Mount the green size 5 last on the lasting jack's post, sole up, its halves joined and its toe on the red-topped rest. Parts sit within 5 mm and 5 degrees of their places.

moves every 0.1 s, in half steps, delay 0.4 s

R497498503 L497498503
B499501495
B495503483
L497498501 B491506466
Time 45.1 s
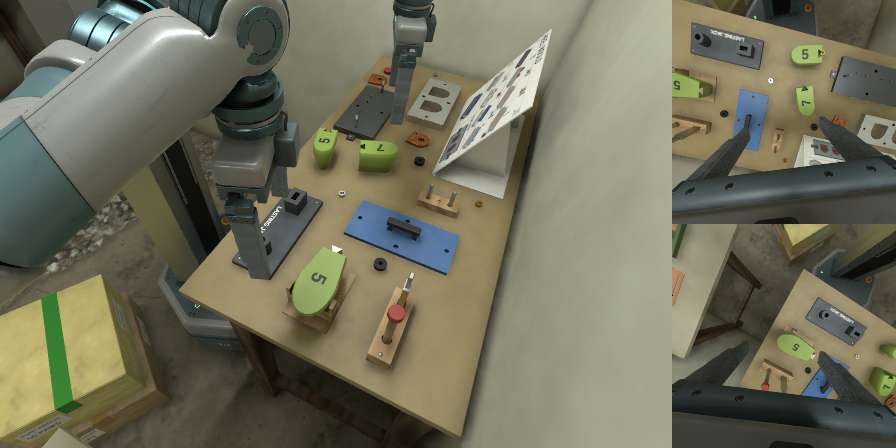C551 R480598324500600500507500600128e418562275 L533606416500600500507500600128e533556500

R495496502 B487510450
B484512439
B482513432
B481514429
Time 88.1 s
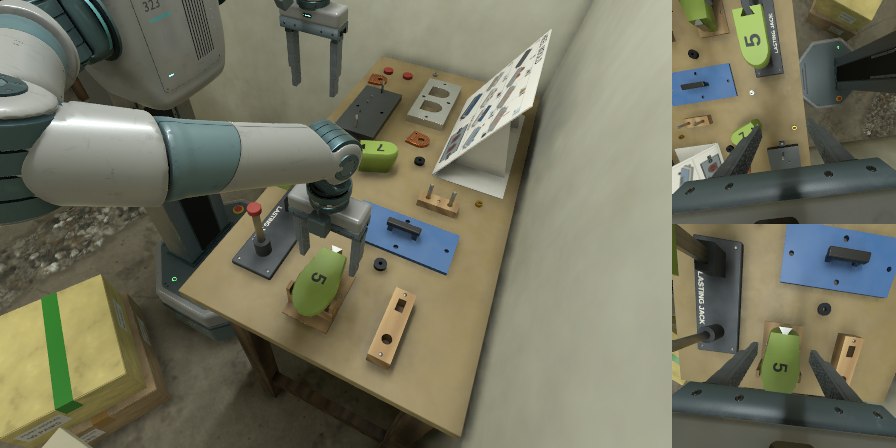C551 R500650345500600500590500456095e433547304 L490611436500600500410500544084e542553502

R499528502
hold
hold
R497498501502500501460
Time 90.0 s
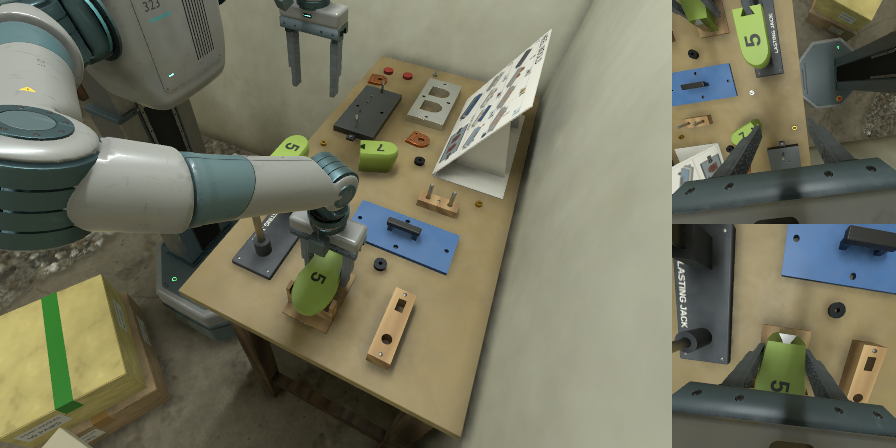C551 R499660345500600500590500457071e436553304 L490611436500600500410500544084e542553502

R444392554e472432505
R436398564e475436509
R431404568e475438509
R429404569e474438510
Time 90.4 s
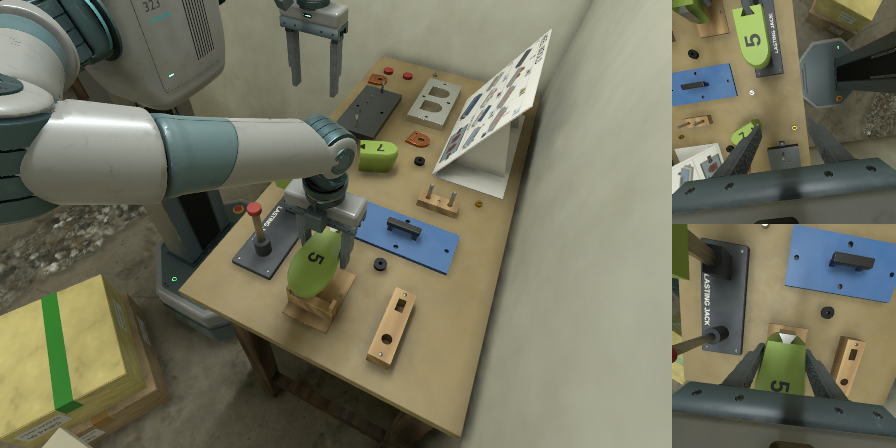C551 R496643348501600500590499457071e431542304 L490611436500600500410500544084e542553502

R429404569e476436516
R429408569
R432418567
R438438563
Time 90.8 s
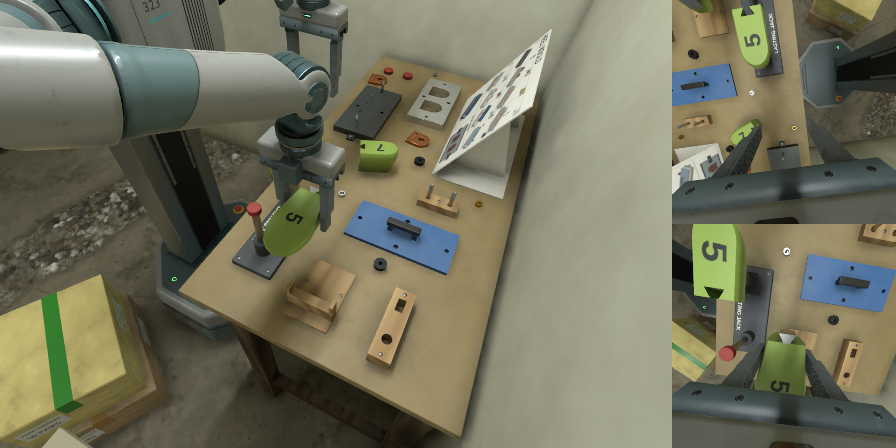C551 R486627359501600500590499457071e426532305 L490611436500600500410500544084e542553502

R449474552
R461508540
R476534525e523508508
R486542512
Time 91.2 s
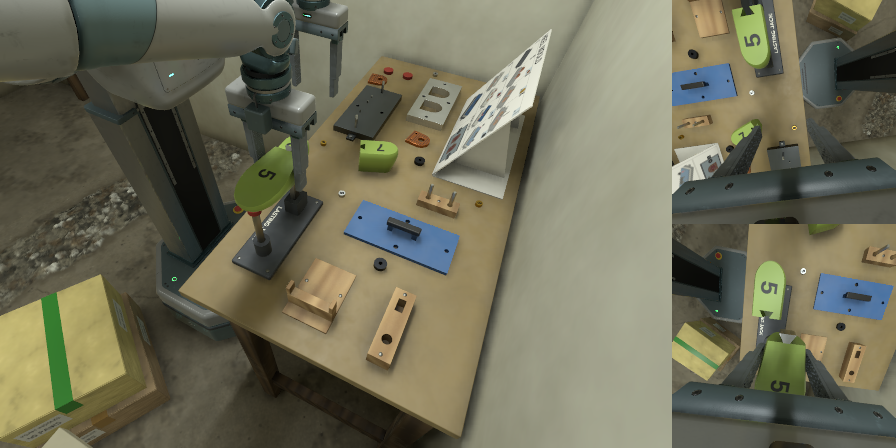C551 R475613370501600500590499457071e422522308 L490611436500600500410500544084e542553502

R493532506
hold
hold
hold
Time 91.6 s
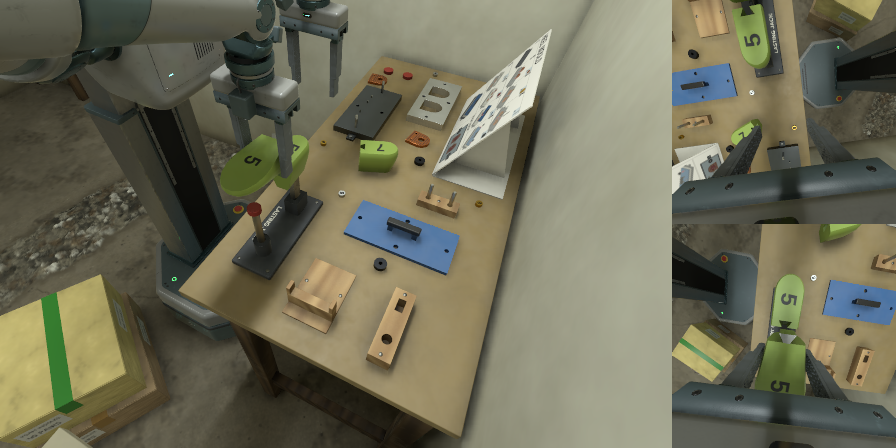C551 R470617375500600500590500457071e424522309 L490611436500600500410500544084e542553502

hold
hold
R502498512
R503502519499502502500
R503506519
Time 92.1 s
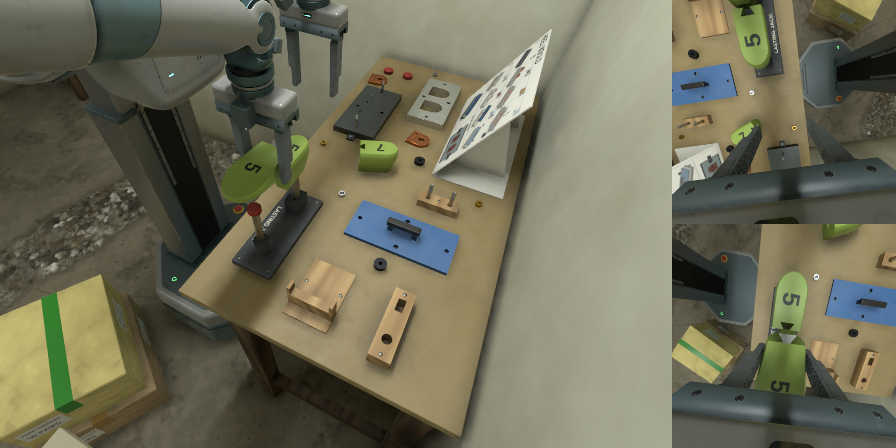C551 R470619375500600500590500457071e425523309 L490611436500600500410500544084e542553502

R502508512
R500510504
R497512501
R497520501
R497526501
